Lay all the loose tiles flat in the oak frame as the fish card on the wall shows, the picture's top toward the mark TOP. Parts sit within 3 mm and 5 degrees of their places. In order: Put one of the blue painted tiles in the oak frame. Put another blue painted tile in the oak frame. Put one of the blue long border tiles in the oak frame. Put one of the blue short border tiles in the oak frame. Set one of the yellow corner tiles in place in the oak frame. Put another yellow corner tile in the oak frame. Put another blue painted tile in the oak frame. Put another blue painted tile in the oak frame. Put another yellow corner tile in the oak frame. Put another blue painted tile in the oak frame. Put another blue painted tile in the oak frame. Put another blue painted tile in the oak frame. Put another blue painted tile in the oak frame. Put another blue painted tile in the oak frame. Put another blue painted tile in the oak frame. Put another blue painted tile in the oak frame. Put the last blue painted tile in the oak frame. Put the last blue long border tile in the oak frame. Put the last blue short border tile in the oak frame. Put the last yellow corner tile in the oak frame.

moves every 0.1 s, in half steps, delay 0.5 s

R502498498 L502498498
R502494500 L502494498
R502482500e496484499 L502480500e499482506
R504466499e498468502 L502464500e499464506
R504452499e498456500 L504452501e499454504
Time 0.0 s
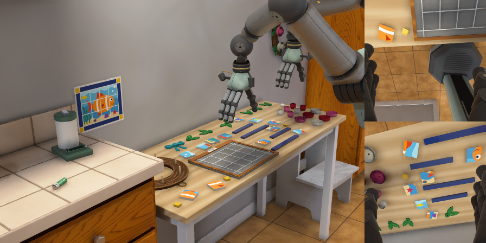C519 R617612709501600500424501435126t500425645i523574647m500574647r477574647e691525700 L546614609499600500575501566126t500576645i523426647m500426647r477426647e567518539

R504450499e496458497 L504448499e501456504
R502450498e496458497 L502450498e501456504
R502456498e496460499 L502456500e499458504
R502460500e496462501 L502458500e497460505
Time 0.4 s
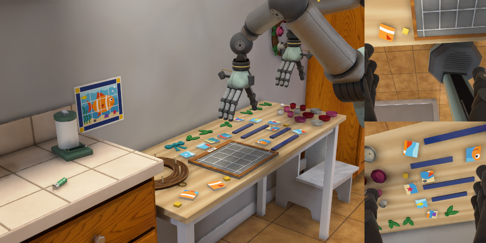C519 R617610709501600500424501435126t500425645i523574647m500574647r477574647e691524700 L546611609500600500575501566126t500576645i523426647m500426647r477426647e567517539

R502460500e496462501 L502458500e499458506
R502460498e496462501 L504460499e497460505
R502470498e495466503 L504470499e492464507
hold
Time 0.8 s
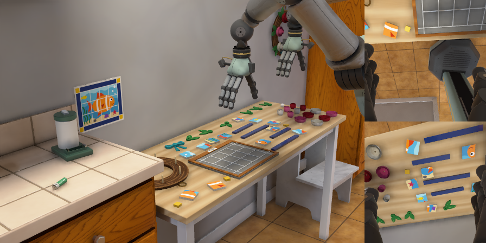C519 R618599708501600500424501435126t500425645i523574647m500574647r477574647e691514700 L546601609499600500575501566126t500576645i523426647m500426647r477426647e568507538

hold
R504500501
hold
hold
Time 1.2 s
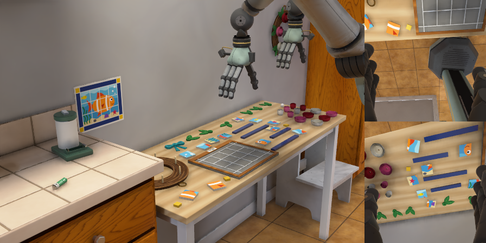C519 R617591708501600500424501435126t500425645i523574647m500574647r477574647e691505700 L546592609499600500575501566126t500576645i523426647m500426647r477426647e568498538

R507508508t500501500i500499500m500499500r500499500 L494492491502496502500t500498500i500502500m500502500r500502500e492510490
R512520521500502500500t500505500i500495500m500495500r500495500 L479486481505492503500t500495500i500505500m500505500r500505500e491516474
R522538541500504500500t500508500i500492500m500492500r500492500 L458480465509484504500t500491500i500508500m500508500r500508500e498520453
R529552559500504502500t500510500i500490500m500490500r500490500 L442474445511476504500t500490500i500510500m500510500r500510500e505526438
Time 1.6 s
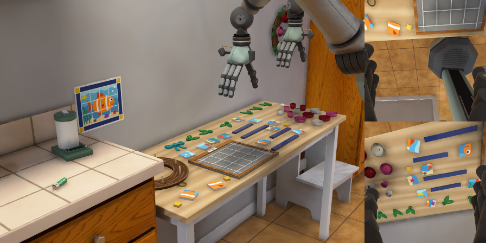C519 R617590709501600500424501435126t500425645i523574647m500574647r477574647e691503700 L546592609500600500575501566126t500576645i523426647m500426647r477426647e567496539

R537570577500506502500t500510500i500489500m500489500r500489500 L428474424513468505500t500490500i500511500m500511500r500511500e513536419
R541580586502506502500t500508500i500489500m500489500r500489500 L425478411518462504500t500492500i500511500m500511500r500511500e527528418
R544590591502506500500t500507499i500489499m500489499r500489499e515566544 L429492399518462502500t500493500i500511500m500511500r500511500e534530415
R542594591502506500500t500506499i500489499m500489499r500489499e513578546 L437506399518462500500t500494500i500511500m500511500r500511500e527546420
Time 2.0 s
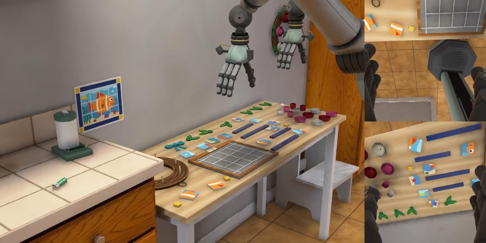C519 R619593712501600500424501435125t500427645i523570647m500570647r477570647e691504702 L542590607498600502572500569125t500572645i523430647m500430647r477430647e566498535

R542598591500508502500t500506500i500489500m500489500r500489500e512586541 L448526405517466495500t500494500i500511500m500511500r500511500
R541594588502508502500t500507499i500489500m500489500r500489500e508578532 L462542418516470493500t500493500i500511500m500511500r500511500
R544594591502506500500t500508499i500489500m500489500r500489500e504582527 L474560431516474491500t500492499i500511500m500511500r500511500
R541584588502506500500t500510500i500488500m500488500r500488500e499582522 L484570448515478489500t500491499i500512500m500512500r500512500
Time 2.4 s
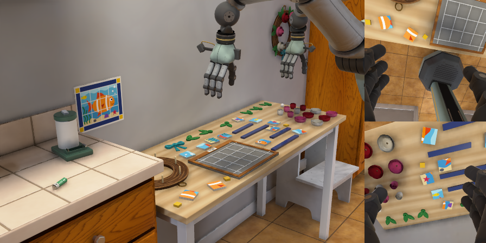C519 R625607726500600499421500438104t500437646i523559647m500559647r477559647e696512709 L528586592495599512556493583104t500563645i523441647m500441647r477441647e570505518

R537572579502506502500t500510500i500488500m500488500r500488500e493570515 L493580466511484488500t500490500i500512500m500512500r500512500
R534562570502506502500t500510500i500488500m500488500r500488500e488556508 L500588480509488486500t500490500i500512500m500512500r500512500
R523542548t500510500i500495500m500495500r500495500 L507588497507492487500t500490500i500505500m500505500r500505500
R515526528502502500500t500510500i500495500m500495500r500495500 L511588508506496489500t500490500i500505500m500505500r500505500
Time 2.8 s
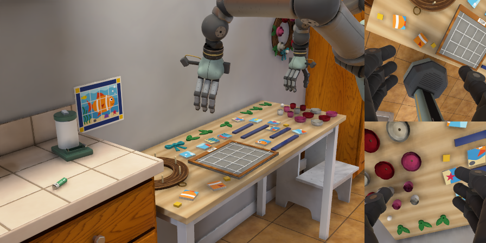C519 R635631748500600499418500443082t500445645i523545647m500545647r477545647e698529717 L515593570494597525530478593083t500555646i523455647m500455647r477455647e575517501

R508512512t500511500i500497500m500497500r500497500 L512590519504500489500t500490500i500503500m500503500r500503500
Rt500512500 L513586527500504490500t500489500
Rt500502500 L511580533496508491500t500498499
Rt500505499i500496499m500496499r500496499 L509572537495510495500t500495499i500504499m500504499r500504499
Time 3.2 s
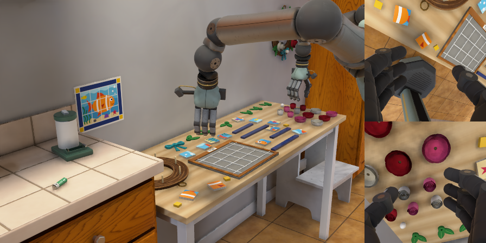C519 R643646764500600499416499446059t500455645i523531647m500531647r477531647e698544721 L514611563500594533517467593059t500545645i523468647m500468647r477468647e575526496

Rt500502500i500499500m500499500r500499500 L505564534492512498500t500498500i500501500m500501500r500501500
Rt500502500 L500556529487514501500t500495500
Rt500506499i500498500m500498500r500498500 L489548522484514507500t500498500i500501500m500501500r500501500
Rt500501500i500501500m500501500r500501500 L479536514482514508500t500493499i500503499m500503499r500503499
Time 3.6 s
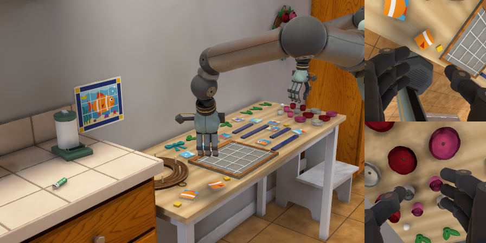C519 R644649767500600500415500447044t500466645i523528646m500528646r477528646e697547721 L516631568509593535515464592045t500535645i523472647m500472647r477472647e568535498

Rt500501500i500500501m500500501r500500501 L467524501479514512500t500498500i500499500m500499500r500499500
Rt500500501i500502500m500502500r500502500 L460516494479514514500e471554549
Ri500501500m500501500r500501500 L460504486479512514500e477516540
Rt500501500 L463494482483508515500i500499500m500499500r500499500e479494530
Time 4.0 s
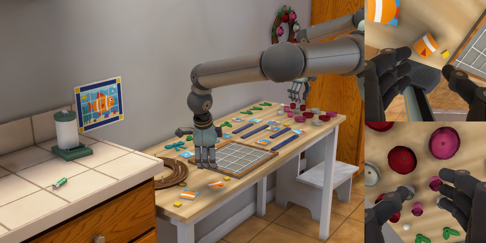C519 R644649767500600500415500447040t500468645i523527646m500527646r477527646e697547721 L516645575513595527524471593041t500531645i523473647m500473647r477473647e558551505

L468492479485504513500e485490521
R504498499 L475492483490502510500e488490516
L484492487492502507500e491492512
L493494492
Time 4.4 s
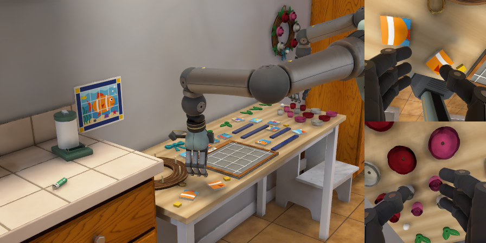C519 R644648767500600500415500447039t500470645i523527647m500527647r477527647e697547721 L508651574508599511535487593038t500529645i523473647m500473647r477473647e552566514

hold
L502498500
hold
hold
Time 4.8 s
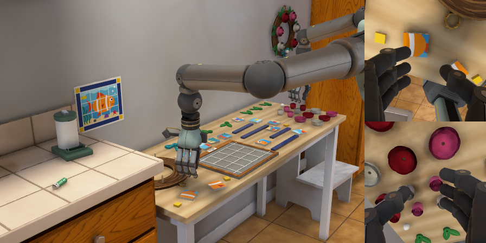C519 R644648767500600500415500447039t500471645i523527646m500527646r477527646e697547721 L502650570501600501539499592039t500529645i523473647m500473647r477473647e550564518

hold
R504498499 L506496499
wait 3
L501512496
L497532493
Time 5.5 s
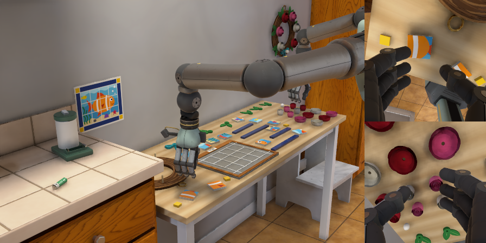C519 R644648767500600500415500447038t500471645i523527646m500527646r477527646e697547721 L501650570500600500539500592039t500529645i523473647m500473647r477473647e549563518

L496546491
L494554489
L496554489500502500500
L500548492
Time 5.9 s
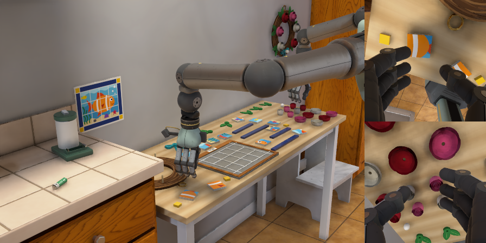C519 R644648767500600500415500447038t500471645i523527646m500527646r477527646e697547721 L501650570500600500539500592039t500529645i523473647m500473647r477473647e550563518

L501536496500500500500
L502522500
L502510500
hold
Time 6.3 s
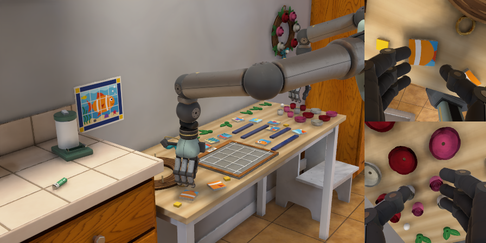C519 R644648767500600500415500447038t500471645i523527646m500527646r477527646e697547721 L500659568500600500539500592039t500529645i523473647m500473647r477473647e549566519

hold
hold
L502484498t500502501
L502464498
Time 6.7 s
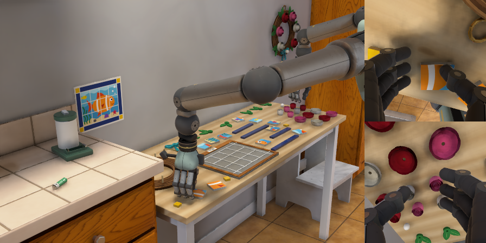C519 R644648767500600500415500447038t500471645i523527646m500527646r477527646e697547721 L499667567500600500540500592038t500528644i523473647m500473647r477473647e549568521

L502438498
L502422498t500499500
L502428500t500499500
L504448501
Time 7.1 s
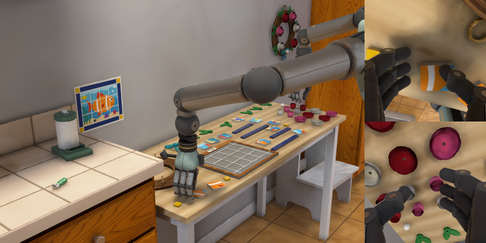C519 R644648767500600500415500447038t500471645i523527646m500527646r477527646e697547721 L499667567501600500540500592038t500528644i523473647m500473647r477473647e549568521

L502472500
L502490500
hold
hold
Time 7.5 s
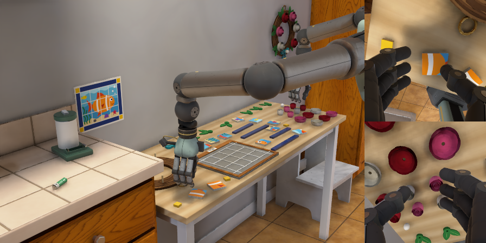C519 R644648767500600500415500447038t500471645i523527646m500527646r477527646e697547721 L499654567500600500540500592039t500530645i523473647m500473647r477473647e550565518

L512514500500498500500
L522532504500496500500
L529548506500492500500
L533554507502490500500
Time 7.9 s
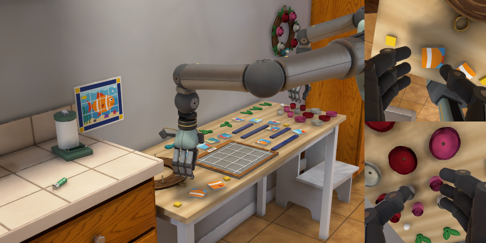C519 R644648767500600500415500447038t500471645i523527646m500527646r477527646e697547721 L499649567500600500540500592039t500529645i523473647m500473647r477473647e550563518

L530554504
L520548502500496500500
L510536502
L504524501
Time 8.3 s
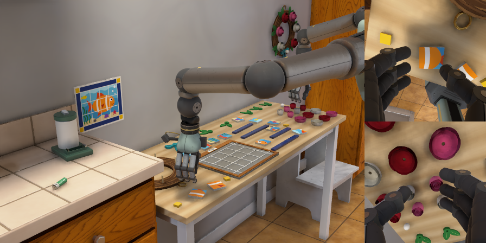C519 R644648767500600500415500447038t500471645i523527646m500527646r477527646e697547721 L502654568500600500538500593039t500529645i523473647m500473647r477473647e550564517

L502510500
L502502500502500502500
hold
hold
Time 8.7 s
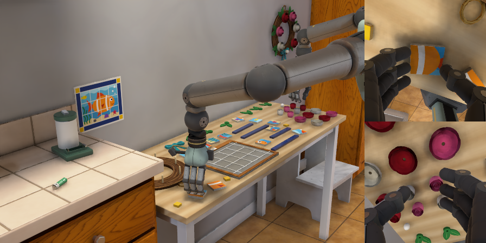C519 R644648767500600500415500447038t500471645i523527646m500527646r477527646e697547721 L507666569500600500533500594039t500529645i523473647m500473647r477473647e550566517

Lt500498500
Lt500495500
hold
Lt500495500
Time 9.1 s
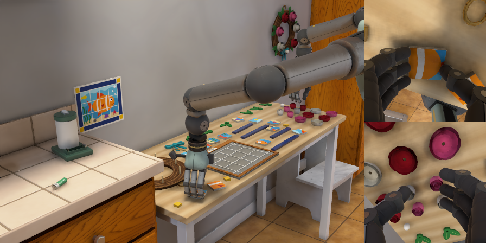C519 R644648767500600500415500447038t500471645i523527646m500527646r477527646e697547721 L507668568500600500533500594039t500529645i523473646m500473646r477473646e550567517

Lt500494499
hold
Lt500494500
L502502498t500495500
Lt500495500
Lt500495500
Lt500498499i500501500
Lt500493497i500504499m500504499r500504499
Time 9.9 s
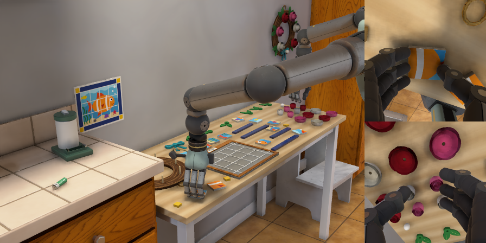C519 R644648767500600500415500447038t500471645i523527646m500527646r477527646e697547721 L507668569500600500533500594035t500525645i523472647m500472646r477472646e550567517

Lt500488496i500506499m500506499r500506499
Lt500486495i500507498m500507498r500507498
Li500506499r500507499
hold
Lm500505499
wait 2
L503492496
L502480498
L503462505500494500500
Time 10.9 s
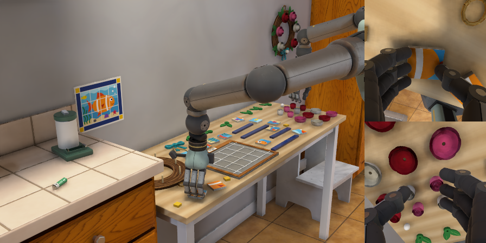C519 R644648767500600500415500447038t500471645i523527646m500527646r477527646e697547721 L507668569499600500533500594031t500522645i523474646m500474646r477474646e550567517

L508450512500484500500
L519452526500466500500
L527462545500444500500
L536478565500424498500e483508533
L543492578500408498500
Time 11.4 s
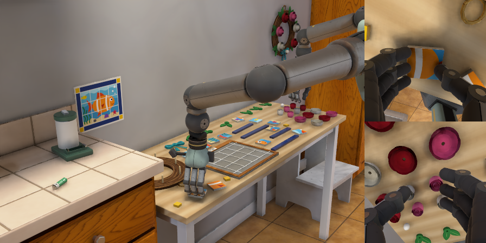C519 R644648767500600500415500447038t500471645i523527646m500527646r477527646e697547721 L507665569500600500533500594031t500521645i523473646m500473646r477473647e551566517

L546496583500400498500
L548496582500398498500
L550496584500398498500e476512566
L548498584500396498500e475500572
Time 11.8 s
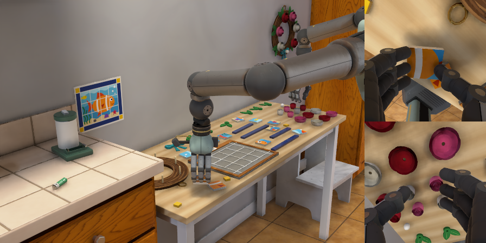C519 R644648767500600500415500447038t500471645i523527646m500527646r477527646e697547721 L511657576499600500500500600031t500521645i523473646m500473646r477473647e550565517

L548496584500396498500e479502573
L548498584500396498500e480494577
L546498581500398498500e481478580
L545498579500400498500e484468585
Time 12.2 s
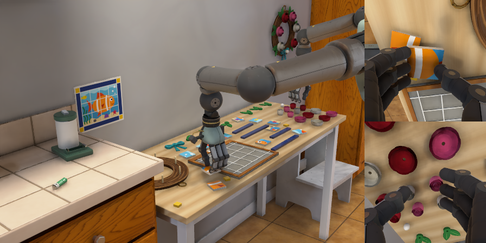C519 R644648767500600500415500447038t500471645i523527646m500527646r477527646e697547721 L520656594500600500434500575031t500521645i523473646m500473646r477473647e546569527

L547498579500398498500e487458591
L544500573498404498500e493458591
L534508560498422498500e501472576
Re496510501 L526518544500444500500e503498556
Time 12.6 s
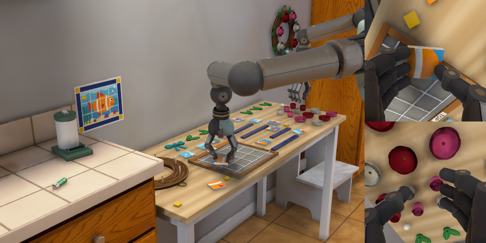C519 R644648767500600500415500447038t500471645i523527646m500527646r477527646e697547721 L529657611500600500401500517031t500521645i523473646m500473646r477473647e541569542

L515522524500466500500e503514535
L509518508500484500500e502512519
Le501508506
L502502498
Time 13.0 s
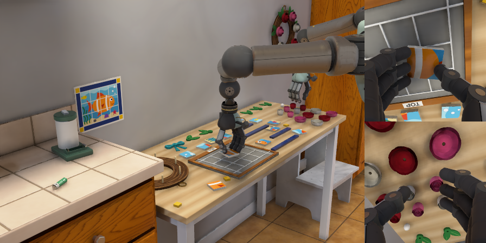C519 R644649767500600500415500447038t500471645i523527646m500527646r477527646e697547721 L538657628500600500416500446031t500521645i523473646m500473646r477473647e539560560

L500498498502500500500
hold
hold
hold
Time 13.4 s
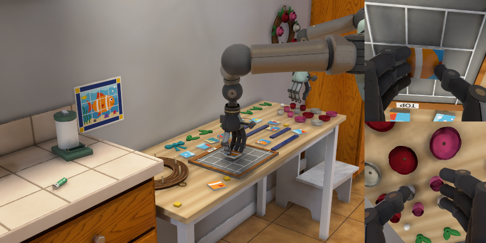C519 R644648767500600500415500447038t500471645i523527646m500527646r477527646e698548721 L542661635500600499435499424031t500521645i523473646m500473646r477473647e539561568

hold
L500500498
hold
hold
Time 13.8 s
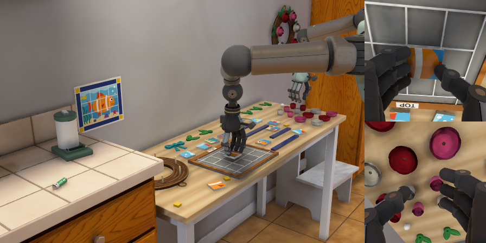C519 R644648767500600500415500447038t500471645i523527646m500527646r477527646e698548721 L542661635500600500435500424031t500521645i523473646m500473646r477473647e539561567

hold
L500498502
L497498505498498500500
L496504507
L496510507
L497516504
L500516502
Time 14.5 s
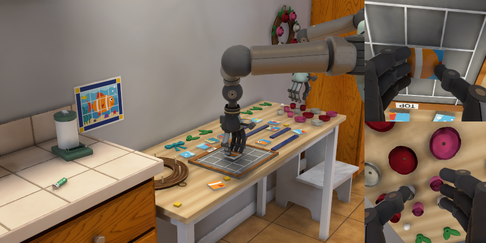C519 R644648767500600500415500447038t500471645i523527646m500527646r477527646e698548721 L542661635500600500435500424031t500521645i523473646m500473646r477473647e539561567

L500514500
L500510498
hold
hold
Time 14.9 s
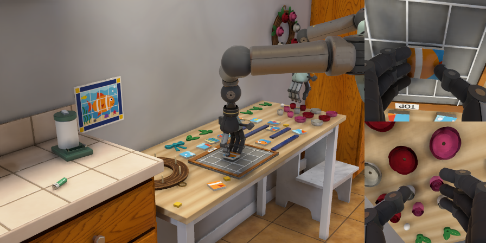C519 R644648767500600500415500447038t500471645i523527646m500527646r477527646e698548721 L541663637500600499436499424031t500521645i523473646m500473646r477473647e540562570

Lt500488496
L502500498t500493497i500505499m500505499r500504499
L502498498t500501499i500502500m500502500r500502500
L502496498t500507500i500499500m500500501r500499500
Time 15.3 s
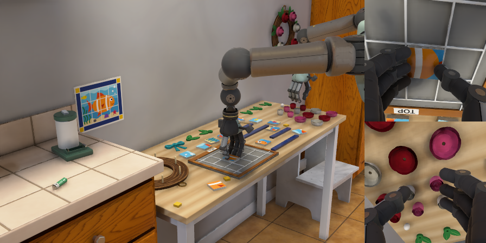C519 R644648767500600500415500447038t500471645i523527646m500527646r477527646e698548721 L540666637500600499435500424031t500521645i523473646m500473646r477473647e540564571

L500486498t500508500i500499500m500499500r500499500
L501474496t500508501i500499500m500499500
L500458490500502500500t500504501
L494446478500504500500e495466483
Re488502498 L485444452500510500500e496448460
L477448424500518500500e499440436
L469464395500524500500e503460407
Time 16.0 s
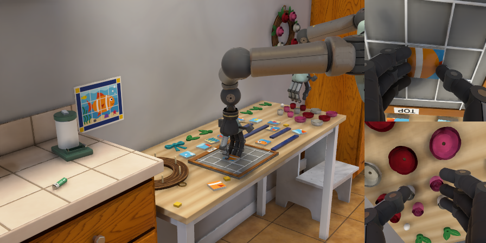C519 R644649767500600500415500447038t500471645i523527646m500527646r477527646e698548721 L540665637500600499436500424034t500525644i523473646m500473647r477473647e540563571

L464478378500528500500e509486388
L460492369500530500500
L458498367500530500500
L465500382500528500500
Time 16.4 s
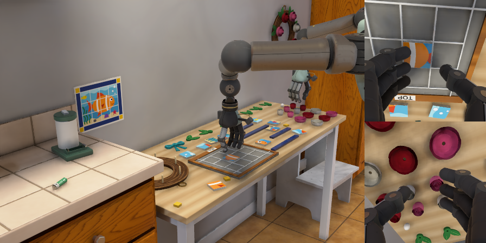C519 R644648767500600500415500447038t500471645i523527646m500527646r477527646e698548721 L539656634500600499434500425039t500529645i523473647m500472647r477472647e539556564

L472498400500524502500
L480498430500516502500
L486498458500510500500
L494498480
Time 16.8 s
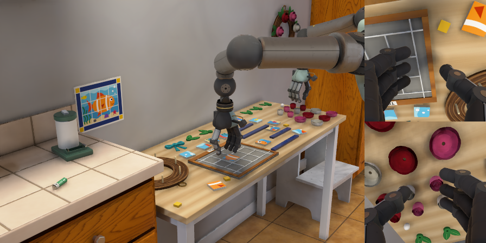C519 R644648767500600500415500447038t500471645i523527646m500527646r477527646e697548721 L532649611500600500421500439039t500529645i523473647m500472647r477472647e541551540

hold
hold
hold
hold
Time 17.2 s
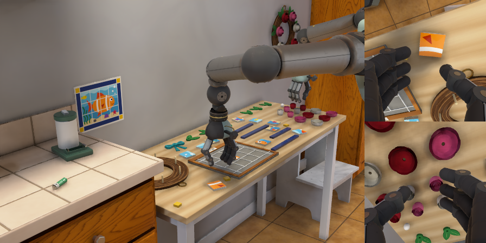C519 R644648767500600500415500447038t500471645i523527646m500527646r477527646e697548721 L524650585500600500410500456039t500529645i523473647m500472647r477472647e548555520

hold
hold
hold
L502514502
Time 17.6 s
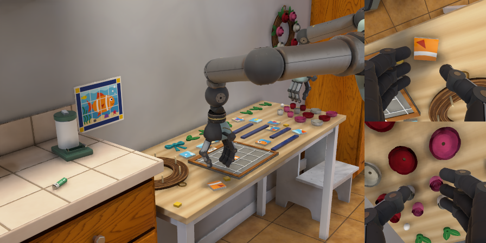C519 R644648767500600500415500447038t500471645i523527646m500527646r477527646e697548721 L523650582501600500409500458039t500529645i523473647m500472647r477472647e549555518

L501532504
L501548504
L499556504
L500554502
L502548500
L504536501
